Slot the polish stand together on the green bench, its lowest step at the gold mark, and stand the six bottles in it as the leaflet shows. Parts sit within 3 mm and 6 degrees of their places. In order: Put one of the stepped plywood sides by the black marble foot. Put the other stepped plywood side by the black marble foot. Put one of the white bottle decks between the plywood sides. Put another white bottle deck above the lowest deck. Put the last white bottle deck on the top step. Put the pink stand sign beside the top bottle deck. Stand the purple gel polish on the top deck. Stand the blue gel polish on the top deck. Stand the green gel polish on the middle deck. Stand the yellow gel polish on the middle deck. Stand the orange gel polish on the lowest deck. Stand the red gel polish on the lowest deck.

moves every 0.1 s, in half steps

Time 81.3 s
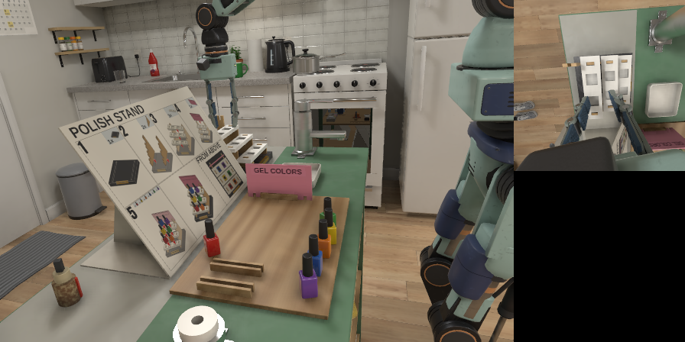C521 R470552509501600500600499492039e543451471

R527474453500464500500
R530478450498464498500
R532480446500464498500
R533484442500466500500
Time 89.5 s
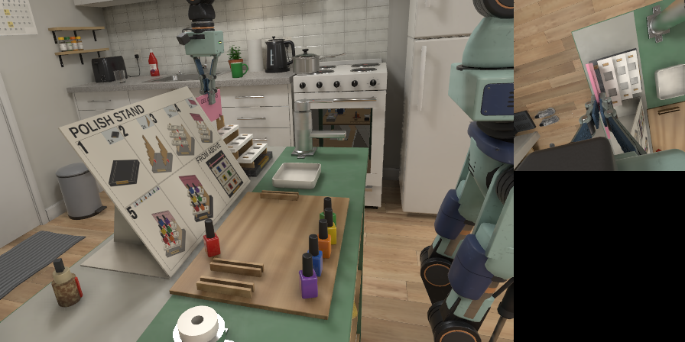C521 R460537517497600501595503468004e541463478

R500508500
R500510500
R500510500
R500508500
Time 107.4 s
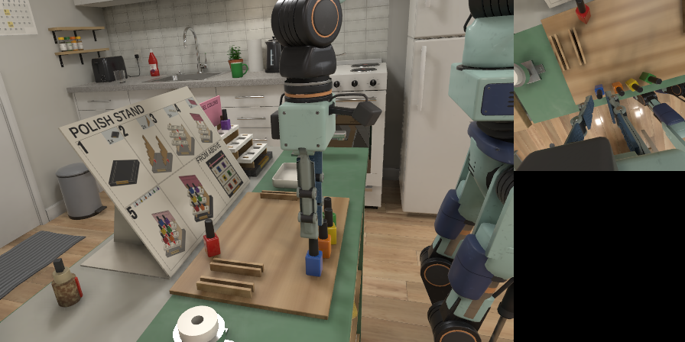C521 R513564372500600501533499594029e564431407

hold
R500514500
R500530500
R500536500
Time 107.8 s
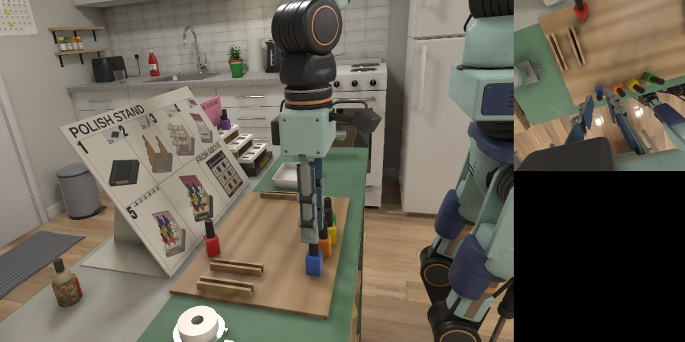C521 R513567372500600501534499594029e563433406

R500532500
R502524500
R500518500
hold
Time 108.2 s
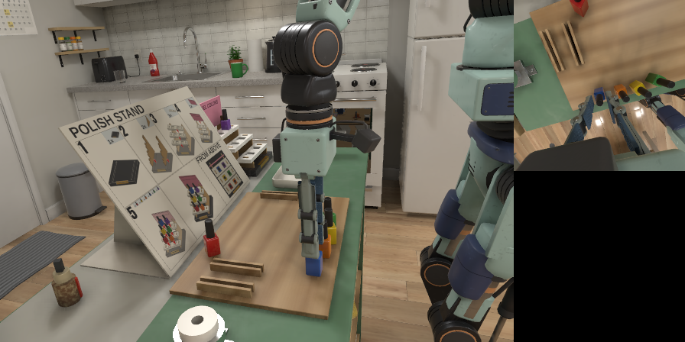C521 R513573372500600501534499594029e561437405

hold
R500500500500500500479
hold
hold
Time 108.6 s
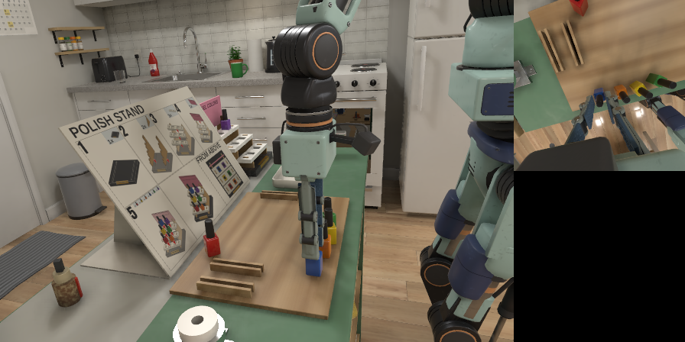C521 R513573372500600501534499594026e561437405

hold
hold
hold
hold
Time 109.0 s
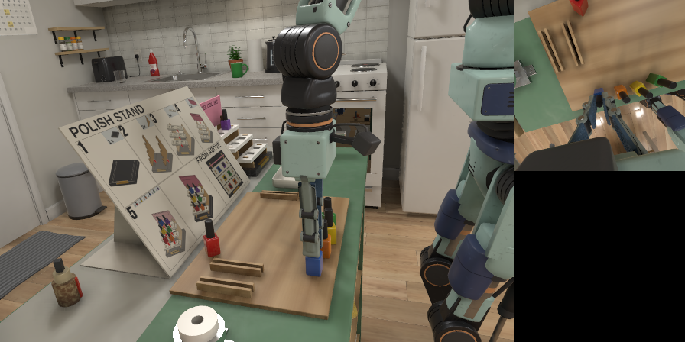C521 R513573372500600501534499594014e561437405

hold
R500478502
R499454504
R494428515
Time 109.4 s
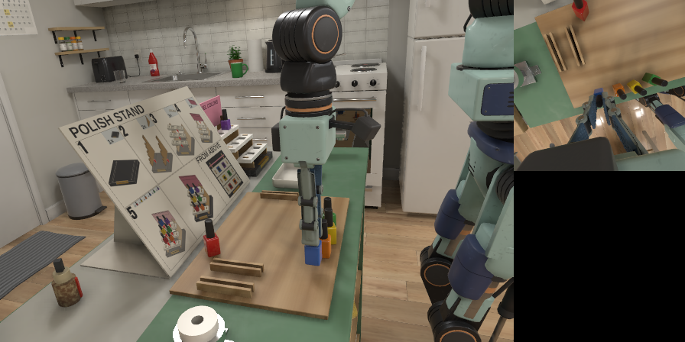C521 R513566373500600501534499594014e562434406

R489414531
R483414550
R478420567
R474434579500498500500
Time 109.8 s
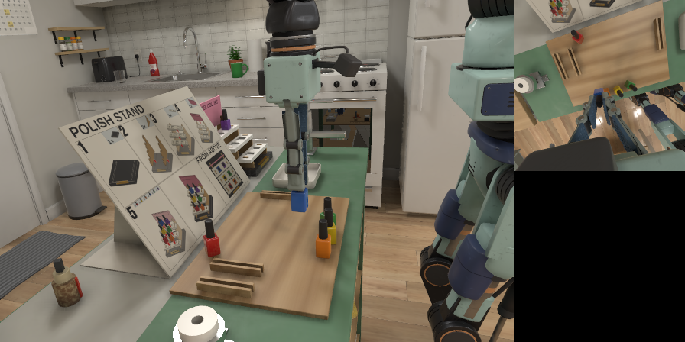C521 R509548385500600501534500594014e567422416

R473444587
R472454595
R472462597
R469468601
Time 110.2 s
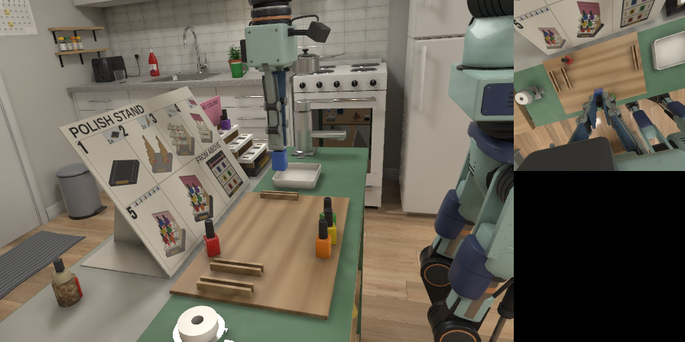C521 R503538406500600500533500594014e570416428

R471474603
R470478605
R470482605
R468486604502498500500
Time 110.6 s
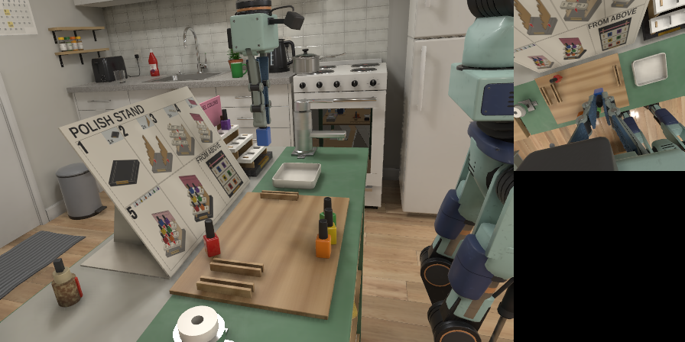C521 R497533429500600500533500594014e569414438

R468492606
R468496606
R466496604
R467498602
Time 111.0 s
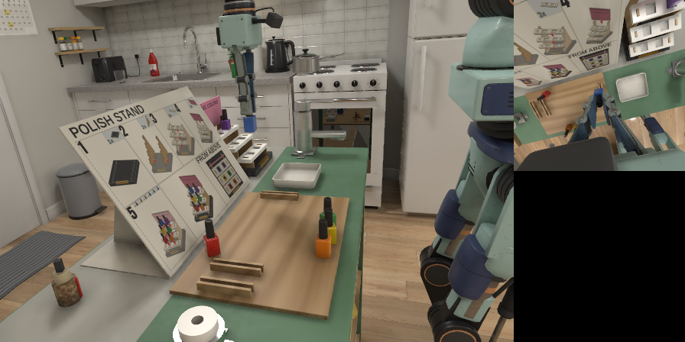C521 R490532450501600500532499595014e565417448

R465502602
R463506602
R458508603
R458510603500500500500
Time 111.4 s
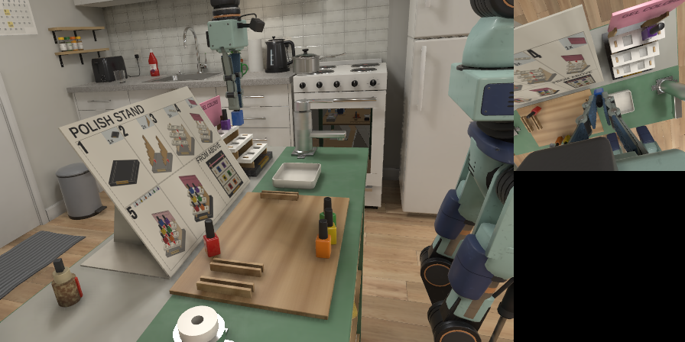C521 R481534475501600500532499595014e558424458

R457512601
R455516598
R456520593502498502500
R459522583
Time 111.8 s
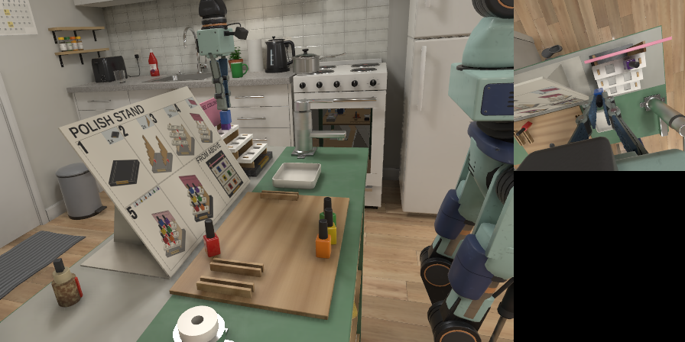C521 R471537496501600500531500595014e550437469

R463524573
R469526556
R476526541
R487522522
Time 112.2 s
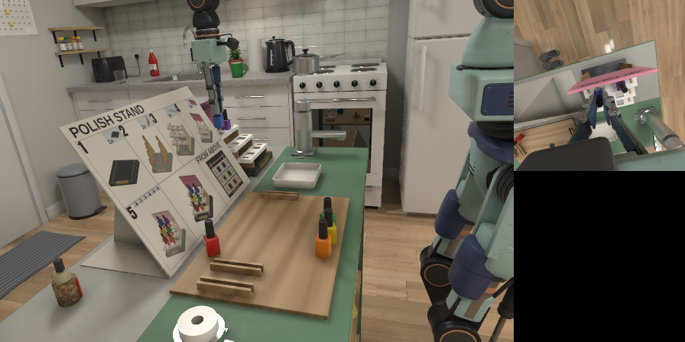C521 R465543508501600500531500595014e545451476

R495520507
R498512502
hold
hold
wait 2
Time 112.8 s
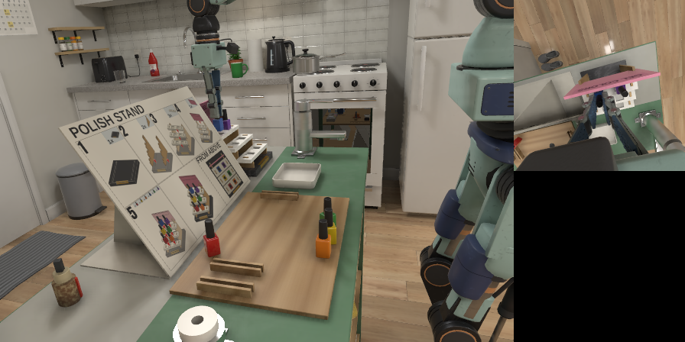C521 R465545508501600501531499595014e544453477

R500504500
R502508500
R500510500
R500510500
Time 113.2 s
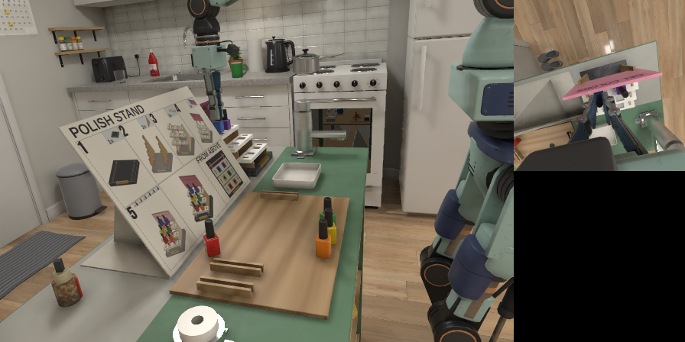C521 R465546508501600501531499595014e544454477

R500510500
R500510500
R500510500
R500508500
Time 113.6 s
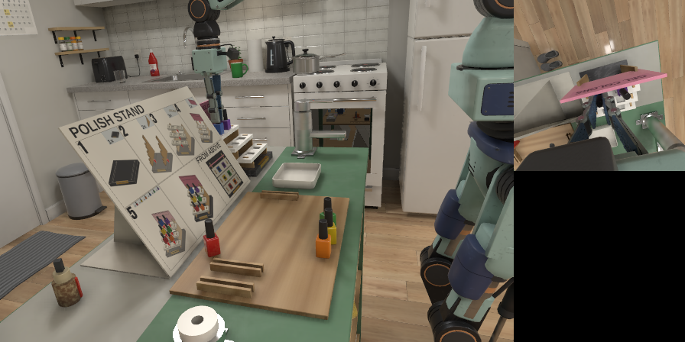C521 R465549508501600501531499595014e543455477

hold
hold
R500502500500500500515
hold
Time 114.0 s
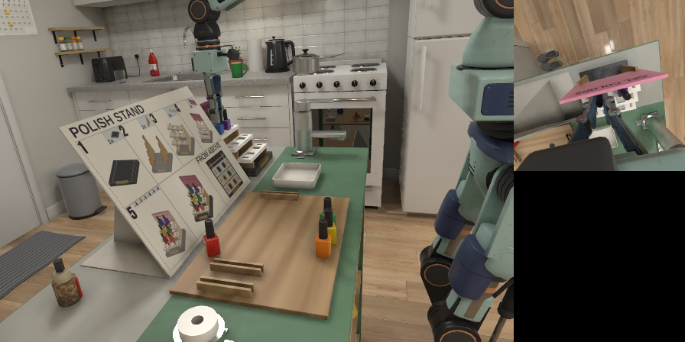C521 R465549508500600500531499595016e543455477

hold
hold
hold
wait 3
R502482498
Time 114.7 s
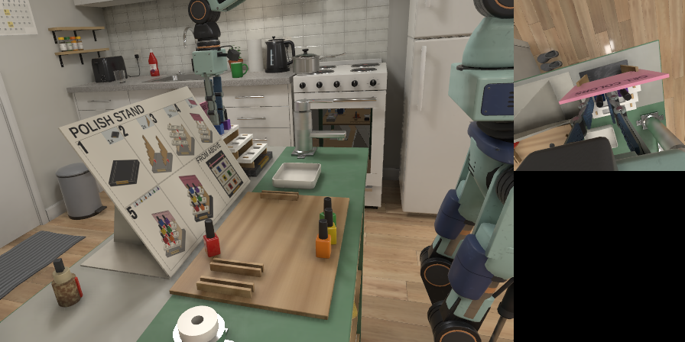C521 R465549508501600501531499595029e543455477

R505462495500502500500
R517444480500510500500
R530436464500518500500
R545444444500522500500
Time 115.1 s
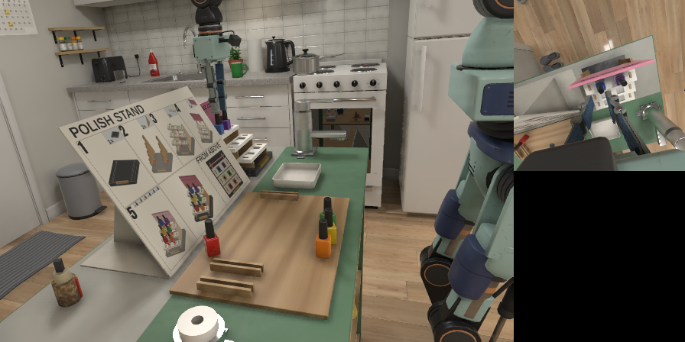C521 R469538504500600501538499593029e547444474

R557460428500524498500
R563480418500522498500
R561494414500520498500
R560504412498518498500
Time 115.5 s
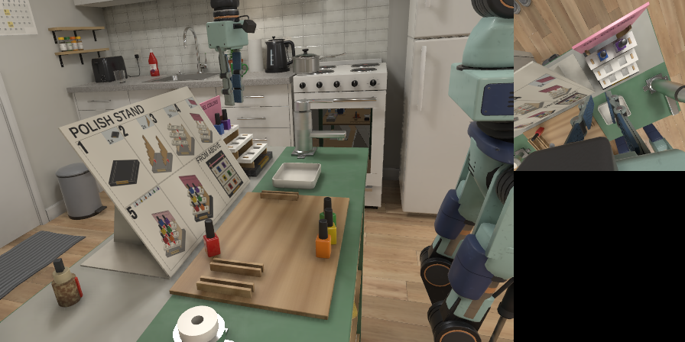C521 R480533489500600501552499586029e558425462

R558510411498516498500
R556516411500514498500
R554520411500514498500
R552522411498514500500
